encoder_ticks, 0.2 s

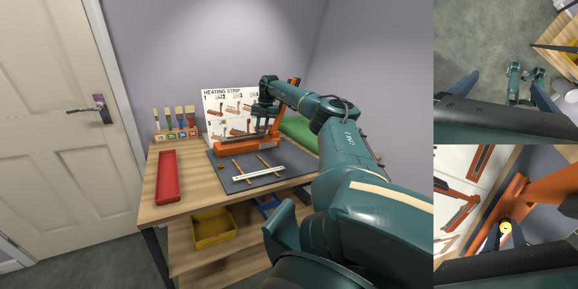R joints 119 70 -113 49 -86 100 -136, 426 -646 102, 0 0 -100, -92 -39 0, 23. L joints -6 125 36 119 -46 94 -136, 309 278 220, 0 0 -100, 0 -100 0, 110. Torso joints 250. Base. Head -42 29. Camera 97 -61 383, 65 -58 -49, -67 -74 0
3407,2847,759,2611,1071,3183,505,23,1983,3473,2462,3398,1529,3122,500,110,250,0,0,2048,1568,2383

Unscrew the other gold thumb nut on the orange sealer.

3404,2851,768,2616,1066,3185,377,33,1984,3473,2462,3399,1529,3122,500,110,250,0,0,2048,1569,2383
